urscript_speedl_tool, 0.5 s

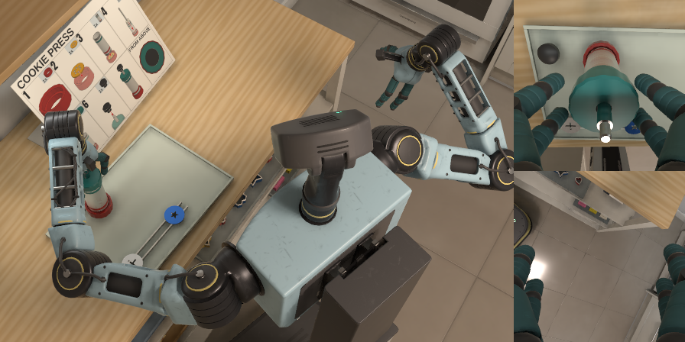R 332 1326 999, -28 91 30, 10 -29 95, 112, tips 19 -66 131, 19 66 131, -19 66 131, -19 -66 131. L -374 1425 775, 1 100 0, 57 0 82, 62, tips 19 39 131, 19 -39 131, -19 -39 131, -19 39 131. Base. Camera 1584, 1 87 49, 100 -1 0

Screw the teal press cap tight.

speedl(in_tool([-0.001, 0.000, 0.000, 0.00, 0.00, 0.00]), a=5) # right
rq_move(0) # right
set_thumb([0.000, 0.000, 0.000]) # right
set_index([0.000, 0.000, 0.000]) # right
set_middle([0.000, 0.000, 0.000]) # right
set_ring([0.000, 0.000, 0.000]) # right
speedl(in_tool([-0.001, -0.002, 0.001, 0.00, 0.00, -0.33]), a=5) # left
rq_move(187) # left
set_thumb([0.000, -0.068, -0.022]) # left
set_index([0.000, 0.097, -0.043]) # left
set_middle([0.000, 0.097, -0.042]) # left
set_ring([0.000, -0.097, -0.042]) # left
set_base([0.000, 0.000, 0.000])
